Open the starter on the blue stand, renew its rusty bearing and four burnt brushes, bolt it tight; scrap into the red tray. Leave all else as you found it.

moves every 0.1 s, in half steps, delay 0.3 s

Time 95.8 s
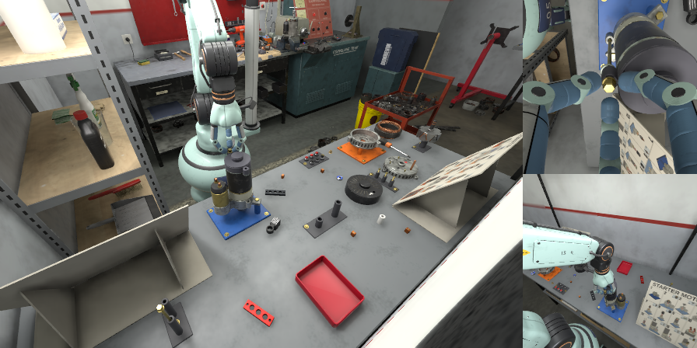C541 R474601399500600500498500400019t500482647i515509647m484509647e448504474

R500502500500616500500
R500502500500616500500i501501500
R500502498500616500500
R500502500500616500500
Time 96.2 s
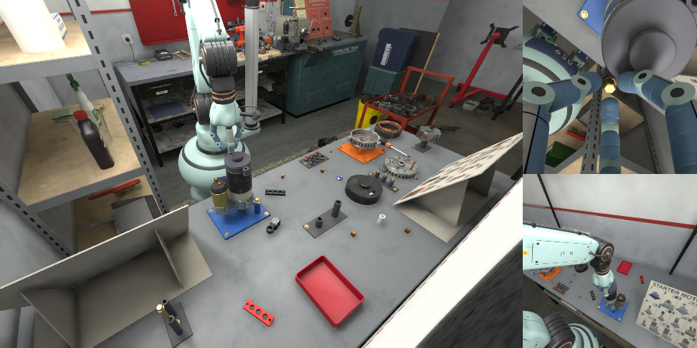C541 R474601399500600500422500437019t500482647i514508647m484509647e448504475

R500502500500606500500
R500502500500566500500
hold
hold
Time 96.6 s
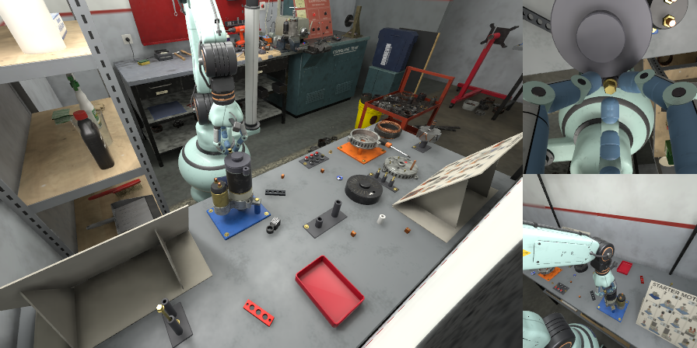C541 R474601399500600500402500519019t500483647i515509647m484509647e448504474

hold
Rt500505500i496497500m505497500
hold
Rt500505500m505497500
Rt500505500i495498500m505497499
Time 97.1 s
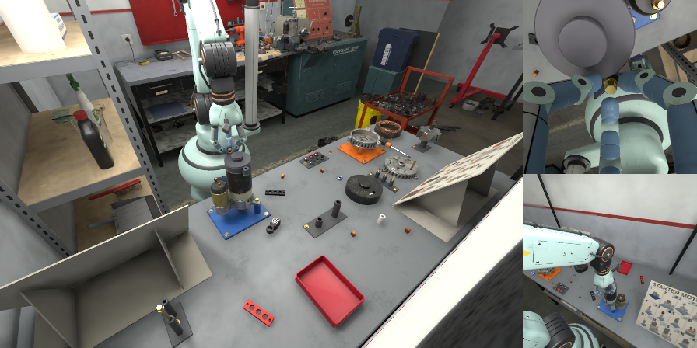C541 R474602399500600500407500537019t500483647i515509647m485509647e448504474

Rt500505500i495498500m501499499
Rt500501500i498499500
Rt500503498i496497497m506496497
Rt500506496i492495494m511494494
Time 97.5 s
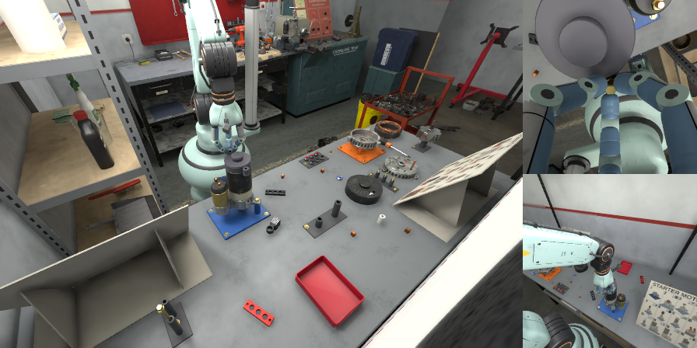C541 R474601399500600500407500537008t500489647i511506647m489506647e448504474

Rt500509495i489493493m513493493
Rt500507497i491495495m510494495
R500502500500476500500t500507497
R500502500500428500500
R500502500500396500500t500507496i490494494m512494494
R500502500500384500500t500508496
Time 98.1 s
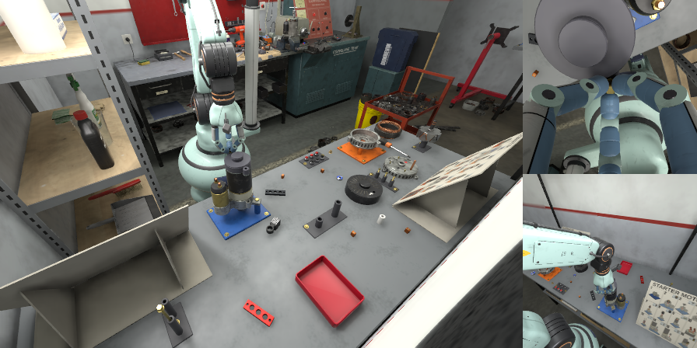C541 R474602399500600500406500535006t500490646i510505646m490506647e448504474

R500502500500384500500
R500500500500384500500
R500500500500384500500
R500502498500386500500
